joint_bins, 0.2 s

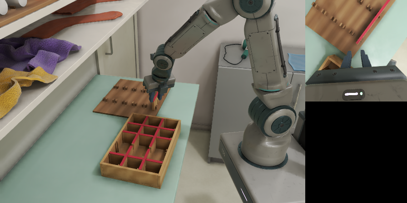R joints -3 12 -38 128 -15 27 52, 396 -272 956, 11 -36 -93, -96 -29 0, 26. Torso joints 476. Base. Camera 523 726 1561, -10 -84 -53, -99 12 -1

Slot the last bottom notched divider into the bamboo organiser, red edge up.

134 138 123 118 136 135 140 60 128 128 128 128
